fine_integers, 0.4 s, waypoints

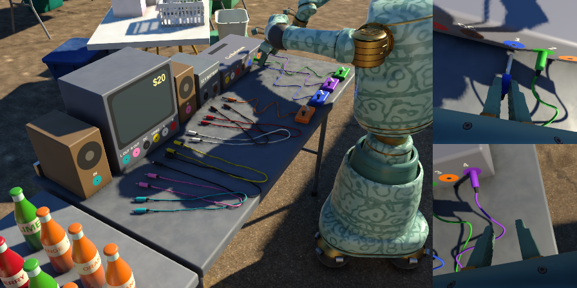R 567 -233 79, 38 1 -93, 1 -100 0, 32. L 613 -59 51, 36 -1 -93, 0 -100 2, 11. Base. Camera -146 1423 804, 46 -66 -59, -84 -55 -4
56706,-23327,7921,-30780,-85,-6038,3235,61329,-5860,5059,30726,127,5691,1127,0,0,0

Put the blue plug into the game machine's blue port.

56722,-23313,7892,-30789,-83,-6012,3235,62925,-5905,5098,30724,137,5695,2,19,-5,1
